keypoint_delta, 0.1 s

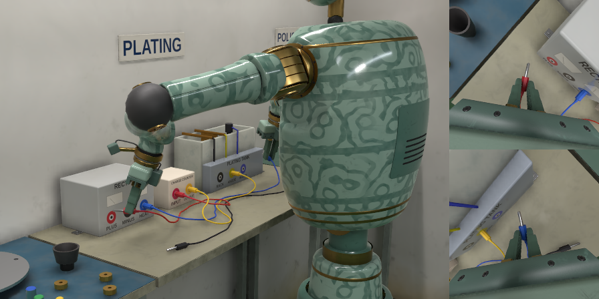R 152 483 2032, -19 96 21, 91 9 41, 13. L -226 484 1474, -32 95 4, 11 0 99, 13. Base. Camera 578, 0 22 97, 100 -1 0

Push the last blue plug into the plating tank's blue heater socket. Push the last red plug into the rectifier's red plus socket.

R500510487503500494475498492 L508509499506501501500501528 B500500500
